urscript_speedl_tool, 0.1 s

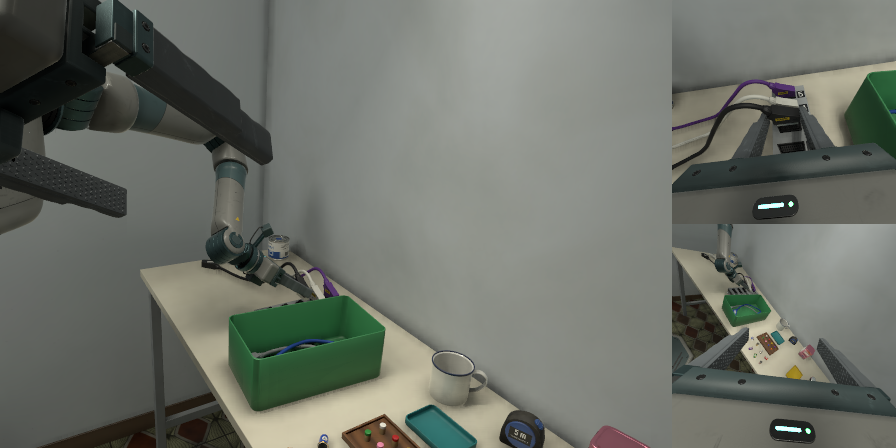R -112 77 342, 45 48 76, 87 -42 -25, 128. L -54 541 1128, 67 58 46, 57 0 -82, 55. Camera 627, 2 30 95, 100 -8 0

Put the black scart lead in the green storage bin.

speedl(in_tool([0.000, 0.000, 0.000, 0.00, 0.00, 0.00]), a=5) # right
rq_move(0) # right
speedl(in_tool([0.094, -0.014, -0.062, 0.08, -0.16, -0.02]), a=5) # left
rq_move(165) # left
